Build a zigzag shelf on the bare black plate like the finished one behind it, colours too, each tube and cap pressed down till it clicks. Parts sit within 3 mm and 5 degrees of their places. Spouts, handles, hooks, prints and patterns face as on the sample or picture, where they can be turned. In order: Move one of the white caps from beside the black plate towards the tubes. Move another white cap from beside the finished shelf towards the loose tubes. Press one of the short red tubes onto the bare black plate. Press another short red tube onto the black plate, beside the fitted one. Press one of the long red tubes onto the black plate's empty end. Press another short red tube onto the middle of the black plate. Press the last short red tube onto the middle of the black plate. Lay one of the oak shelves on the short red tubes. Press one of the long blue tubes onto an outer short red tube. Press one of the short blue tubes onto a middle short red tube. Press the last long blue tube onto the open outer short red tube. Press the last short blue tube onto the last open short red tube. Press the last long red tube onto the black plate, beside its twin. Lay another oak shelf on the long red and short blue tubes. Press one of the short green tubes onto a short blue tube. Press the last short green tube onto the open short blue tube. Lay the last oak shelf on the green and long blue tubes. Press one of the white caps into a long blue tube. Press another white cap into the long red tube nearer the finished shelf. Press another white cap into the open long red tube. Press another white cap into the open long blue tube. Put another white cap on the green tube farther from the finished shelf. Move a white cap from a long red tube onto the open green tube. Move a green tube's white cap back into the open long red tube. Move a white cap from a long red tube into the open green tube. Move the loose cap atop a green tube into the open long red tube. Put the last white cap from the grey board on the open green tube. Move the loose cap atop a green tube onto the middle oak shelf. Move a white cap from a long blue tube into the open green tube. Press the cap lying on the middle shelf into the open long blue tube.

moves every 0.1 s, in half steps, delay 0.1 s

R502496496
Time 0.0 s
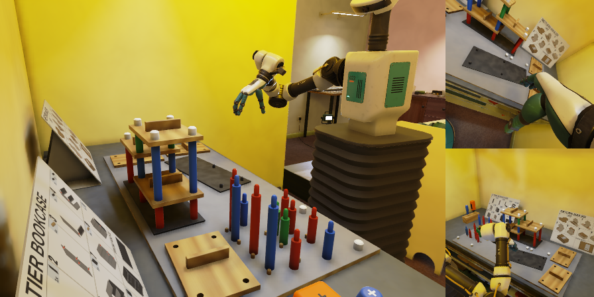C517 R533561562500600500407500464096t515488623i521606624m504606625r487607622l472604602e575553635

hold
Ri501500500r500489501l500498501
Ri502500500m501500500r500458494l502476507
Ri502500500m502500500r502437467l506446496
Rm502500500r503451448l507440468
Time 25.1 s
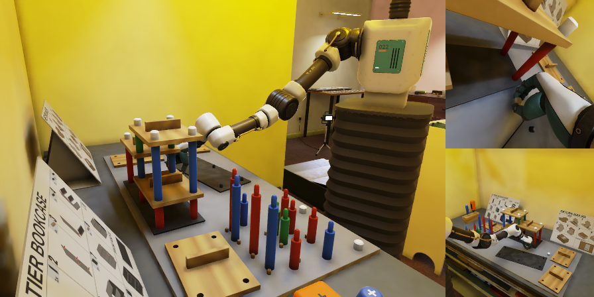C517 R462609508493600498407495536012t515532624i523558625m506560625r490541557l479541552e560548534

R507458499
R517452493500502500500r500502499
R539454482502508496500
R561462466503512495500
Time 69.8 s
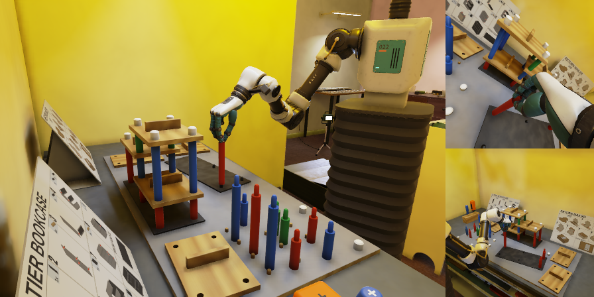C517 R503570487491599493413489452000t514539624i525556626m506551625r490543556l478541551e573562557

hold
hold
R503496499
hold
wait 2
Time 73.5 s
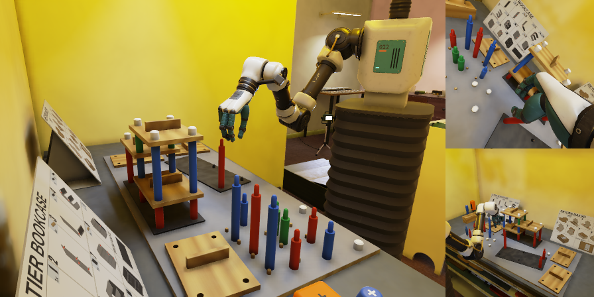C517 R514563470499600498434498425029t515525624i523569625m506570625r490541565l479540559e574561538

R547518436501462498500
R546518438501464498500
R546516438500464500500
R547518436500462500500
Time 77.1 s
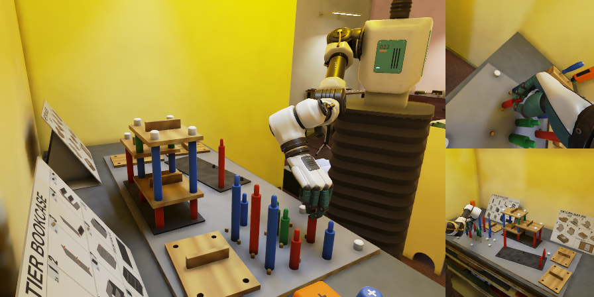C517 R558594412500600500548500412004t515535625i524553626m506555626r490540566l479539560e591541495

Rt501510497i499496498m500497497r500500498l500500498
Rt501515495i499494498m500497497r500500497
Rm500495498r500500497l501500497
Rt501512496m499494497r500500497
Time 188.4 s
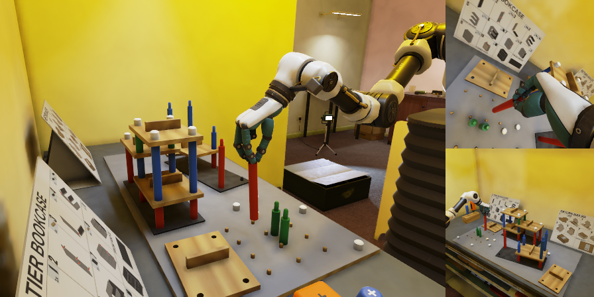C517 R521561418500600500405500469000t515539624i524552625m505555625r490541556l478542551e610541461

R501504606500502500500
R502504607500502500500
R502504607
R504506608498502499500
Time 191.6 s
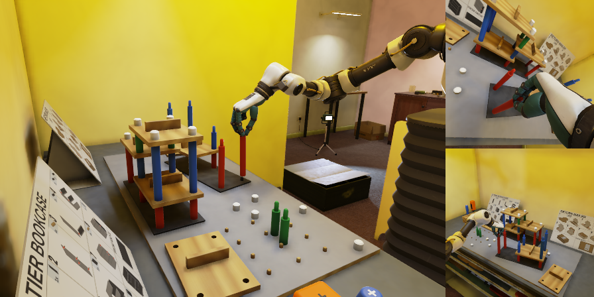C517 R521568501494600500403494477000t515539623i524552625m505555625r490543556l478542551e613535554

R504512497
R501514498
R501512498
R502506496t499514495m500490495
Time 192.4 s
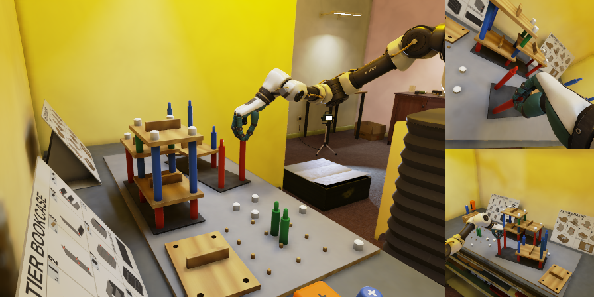C517 R522572501492600499403492477000t514538623i524552625m505555625r490543556l478542551e615538553

R503518499
R503524499
R502532501
R502532501t503515495m501492497
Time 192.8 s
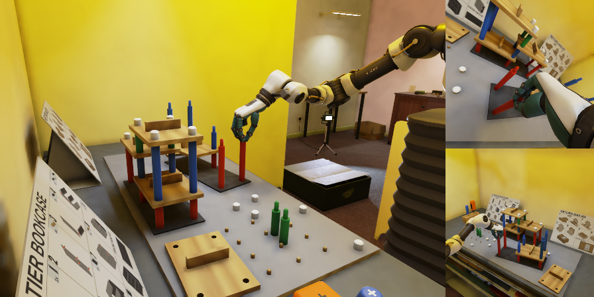C517 R522573501490599499403490476000t514538623i523551624m505555625r490543556l478542551e616540553

hold
R500522500
R502510501
R503500499
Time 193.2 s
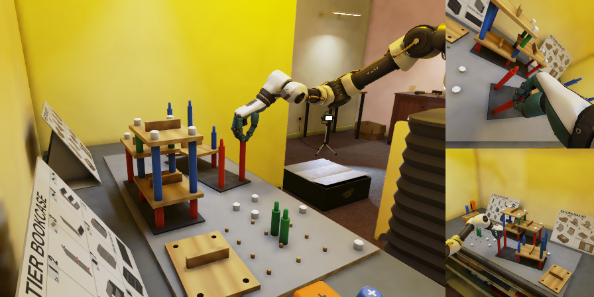C517 R522573501490600499403490476000t515538624i524551624m506556625r490543556l478542551e616540552

R503492499
R502490496
hold
hold
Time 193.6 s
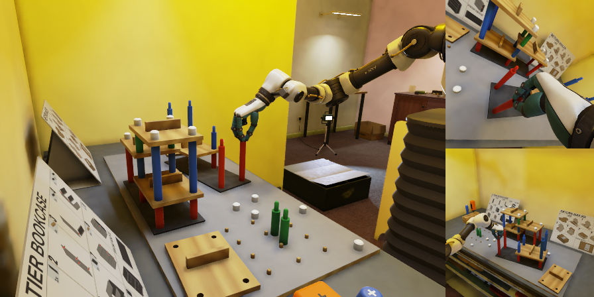C517 R522572501492600500403492477001t515538624i524552625m507556626r490543556l478542551e615538553

R501494498t501512496i498495498m499493496
R501498498t500504499i499498499m500497499
Rt500499500i500501500m500501500
R501494498t500497500i500503500m500503500
R501486498t500495500i500505500m500505500
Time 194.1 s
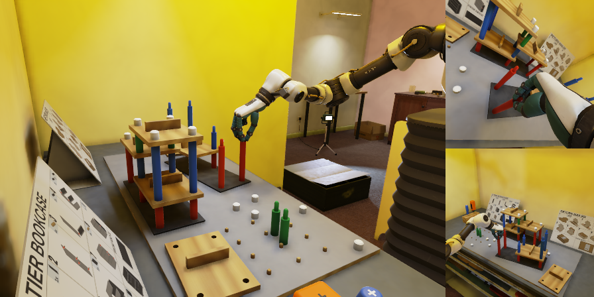C517 R522572501492600499403492477003t515537624i524553625m507558626r490543556l478542551e615539553

R501474498t500486500i500515500m500514499r500498504l500498504
R503462499t500488500i500517500m500511499l500499503
R505454496500498500500t500493500i500511500r500498507l501498506
R506460492500492496500i500503500m500501500r500500504l501500503
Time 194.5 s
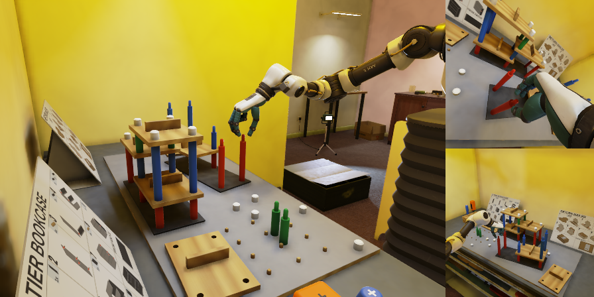C517 R522567501492600499403492477030t515524624i524569625m507570625r490541559l478540554e614535555

R507474486501484494500m500499500r500500502l500500503
R511490479501476494500r500500502l500500502
R514504473501468494500
R515516472501464494500r500500502
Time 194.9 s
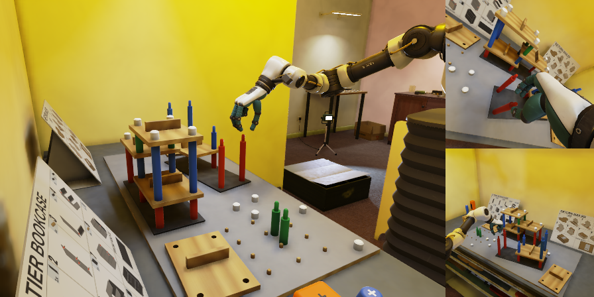C517 R524563498496600499407496463030t515524624i524569625m506569625r490541563l478540558e611530557

R517524473500464496500r500500502l501500501
R516526474499466497500
R513522480500470500500
R510514485500480500500
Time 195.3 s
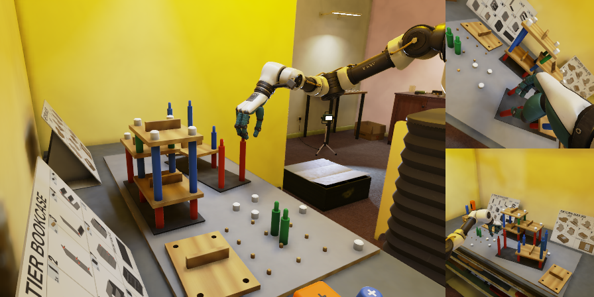C517 R527568493499600499419499441030t515524624i524569625m506569625r490541566l479539559e611532554

R507508490500488500500
hold
hold
hold
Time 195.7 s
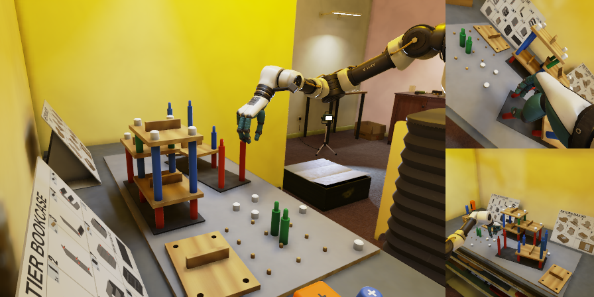C517 R528570491499600499424498434030t515524624i524569625m506569625r490541566l479539559e611534553

B500499502
B500496509
B501493520
B502489530
B502484539
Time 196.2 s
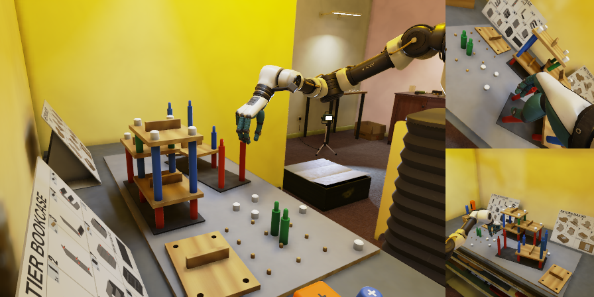C517 R526570487499600499426498432030t515524624i524569625m506569625r490541566l479539559e608534552

B502480548
B503478556
B504476563
B505474569
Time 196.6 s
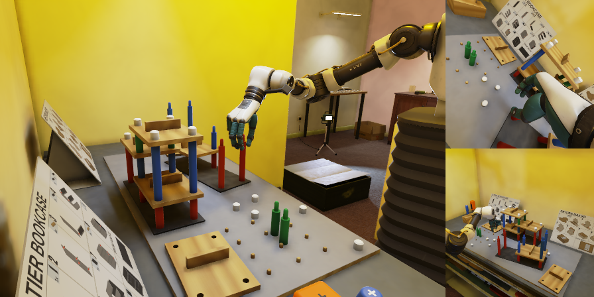C517 R519570470499600499437498423030t515524624i524569625m506569625r490541566l479539559e591534545

B505472574
B505470576
B505469578
B505470579
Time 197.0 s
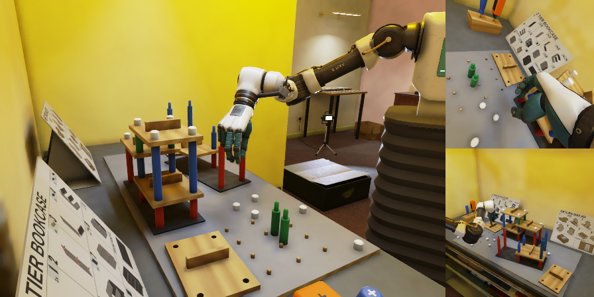C517 R514570439500600498455498411030t515524624i524569625m506569625r490541566l479539559e567534528

R503498499 B505471578
B505471575
B505472572
B504474567
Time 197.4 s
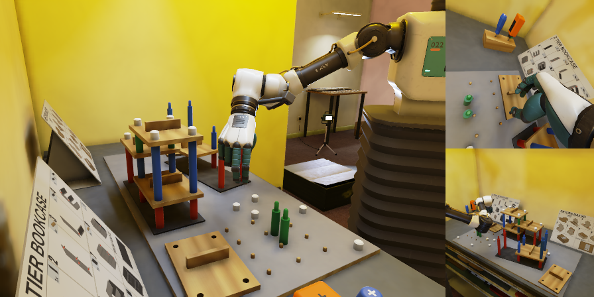C517 R516570406500600498478498403030t515524624i524569625m506569625r490541566l479539559e547534506

B503477560
B503480553
B503483544
B502486536
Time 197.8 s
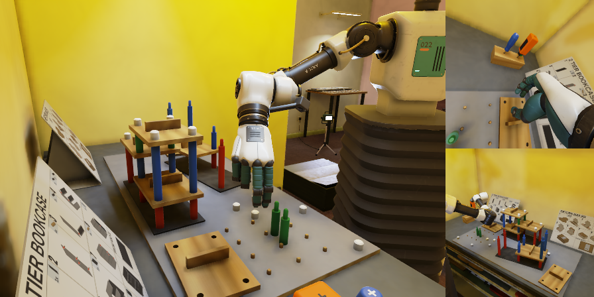C517 R523570381500600499496499400030t515524624i524569625m506569625r490541566l479539559e534534485

B501490526
B500494516
hold
hold
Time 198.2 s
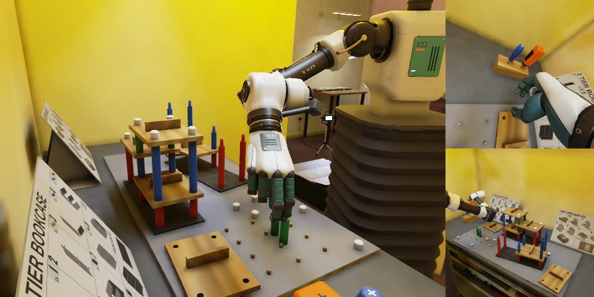C517 R527570370500600499505499400030t515524624i524569625m506569625r490541566l479539559e530534475

hold
hold
hold
hold
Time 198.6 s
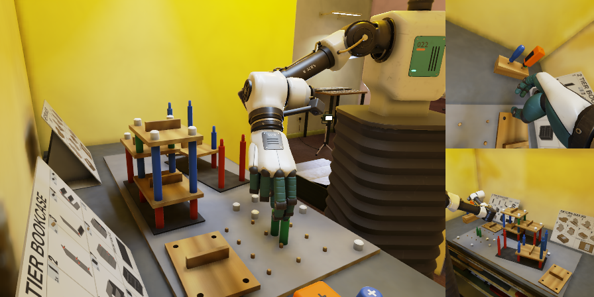C517 R528570371500600498505498400030t515524624i524569625m506569625r490541566l479539559e530534475

R495504502500498500500
R486510504502494501500
R472524510502488501500
R459536514502484501500
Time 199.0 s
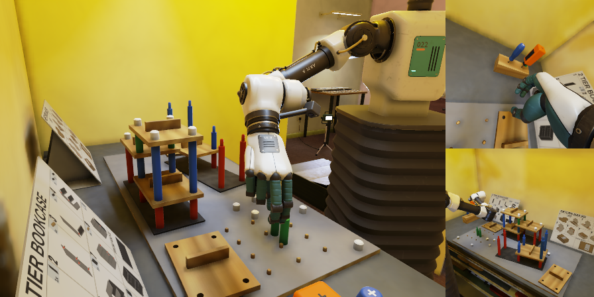C517 R526572371500600499507499400030t515524624i524569625m506569625r490541566l479539559e530534475

R446546521502482501500
R440552525502480501500
R440550527500478500500
R443550531500478500500
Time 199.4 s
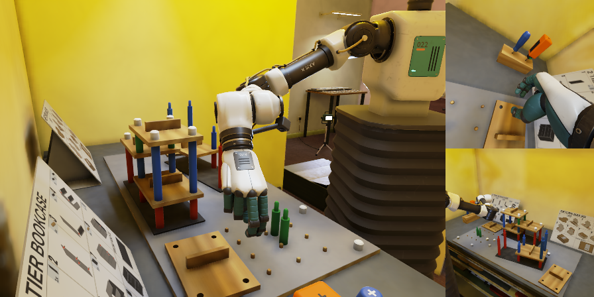C517 R515582375500600501520501402030t515524624i524569625m506569625r490541566l479539559e529532475

R446548535500480500500
R447546536500482500500
R455540535499484502500
R464532531499486502500
